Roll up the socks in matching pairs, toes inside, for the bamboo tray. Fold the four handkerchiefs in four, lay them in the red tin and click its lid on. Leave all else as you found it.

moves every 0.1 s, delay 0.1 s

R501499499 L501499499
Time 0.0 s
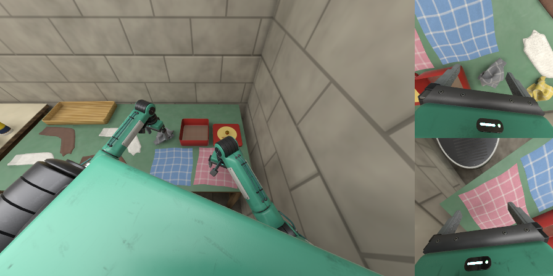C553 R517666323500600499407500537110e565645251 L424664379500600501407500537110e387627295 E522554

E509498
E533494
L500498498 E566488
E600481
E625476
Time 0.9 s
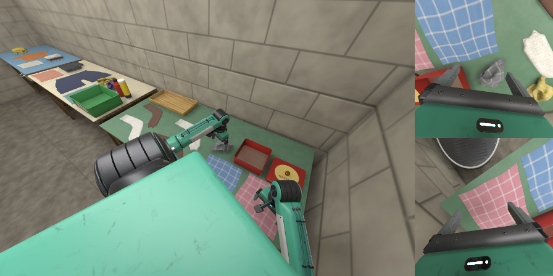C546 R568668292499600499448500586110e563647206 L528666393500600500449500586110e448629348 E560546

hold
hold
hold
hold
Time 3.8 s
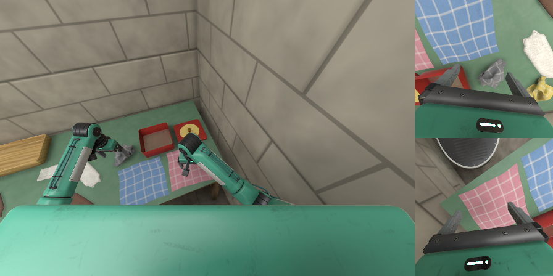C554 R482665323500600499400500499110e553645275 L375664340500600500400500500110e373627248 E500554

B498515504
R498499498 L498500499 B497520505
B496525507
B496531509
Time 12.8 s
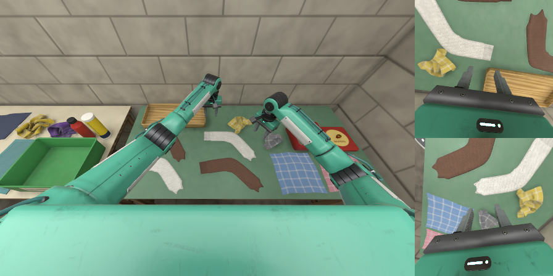C554 R569648365500600500442500582050e622612290 L503648402499600500400499499050e455601322 E500554

L499499498
R499502499e500501502 L499502498e500501501
R499508499e500507502 L498508498e500506502
R499514499e499515502 L498514498e501513501
R499520499e498520502 L499520499e502517501
R499525499e498523501 L499525499e503520501
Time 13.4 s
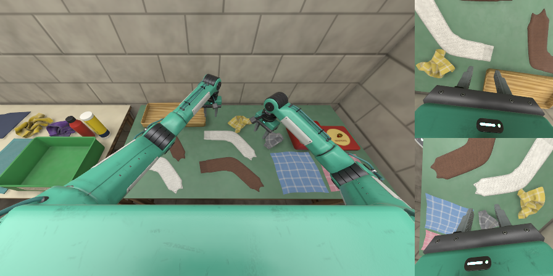C554 R569649365500600500442500582050e622611290 L502649402499600500400499499050e454601322 E500554

R499526499e498524500 L499526499e503521500
R499524499e498523501 L499523499e503520500
R499521499e498522501 L499521498e502520501
R499520499e498522502 L499520498e502519501
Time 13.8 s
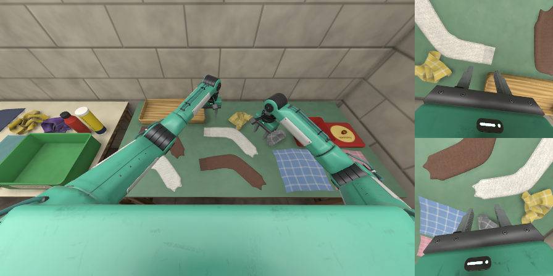C554 R569650365500600500442500582050e622612290 L502650402499600500400499499050e455601322 E500554

R499521499e498523501 L499522498e502519501
R499522499e498523501 L499522499e502519501
R499520499e499522502 L499520499e502519501
R499521499e499522502 L499521499e502520501
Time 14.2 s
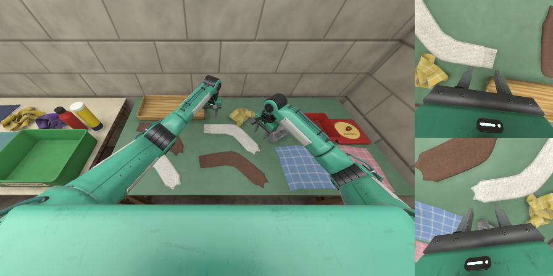C554 R569650365500600500442500582050e622612290 L503650402499600500400499499050e455601322 E500554

R499521499e498523502 L499521499e502521501
R499522499e498524501 L498522499e502521501
R499521499e498523501 L499521498e502521501
R499518499e499521502 L499518498e502520501
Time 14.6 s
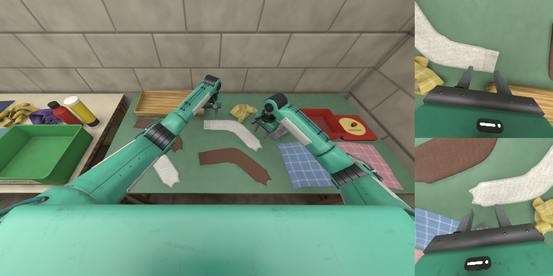C554 R569650365500600500442500582050e622612290 L502650402499600500400499499050e455601322 E500554

R499512499e499517503 L499512499e501515502
Re499510502 L499505499e501506501
R500500499 L499500499
hold
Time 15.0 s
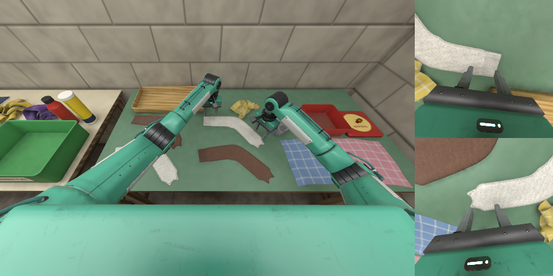C554 R569648365500600500442500582050e623611291 L502648402499600500400499499050e454600322 E500554

hold
hold
R497506499 L497507499
R496514498 L496514500501500499500
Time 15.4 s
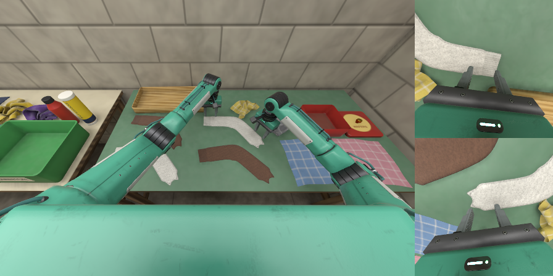C554 R569648365500600500442500582050e623611291 L503648402499600500400499499050e454600323 E500554

R495520497 L494520500
R494522497 L494521500
R495520497 L495520501
R496515498500500500500 L496515501
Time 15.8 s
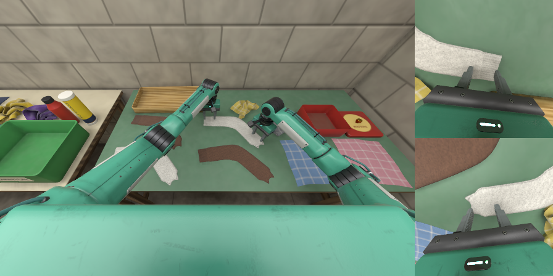C554 R568656364500600500442500582050e621614289 L501656403500600500400500499050e454602321 E500554

R497508499 L498507499
hold
R499499499 L499499498
hold
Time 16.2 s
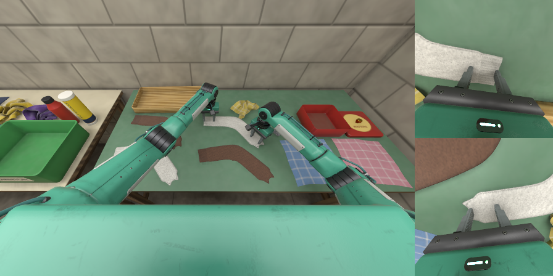C554 R567661364500600500442500582050e620616288 L500660403500600500400500499050e455603321 E500554

hold
R499500499 L499500499
R499501499 L499502499
R499502499 L499502499
R499502499 L499502499
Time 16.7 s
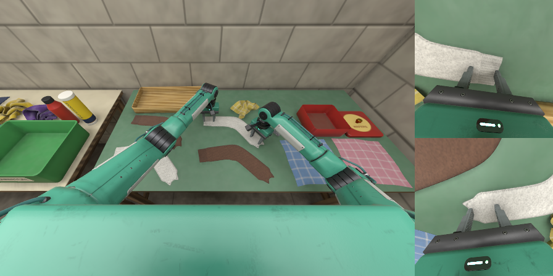C554 R567661364500600500442500582050e620616288 L500661403500600500400500499050e455603321 E500554

R499502499 L499503499
R500503500
R500503500
R499503500
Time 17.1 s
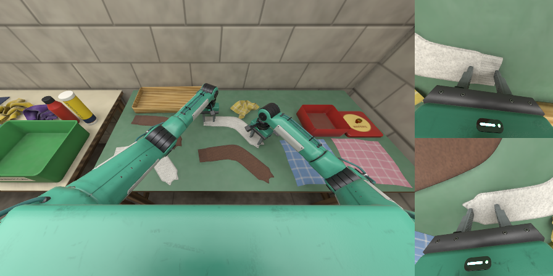C554 R567662364500600500442500582050e620616288 L500661404500600501400500499050e455603321 E500554

R499502499
hold
hold
R499503499
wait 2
R499502500500500500495 L500502499500501499495
R498502501 L501502499
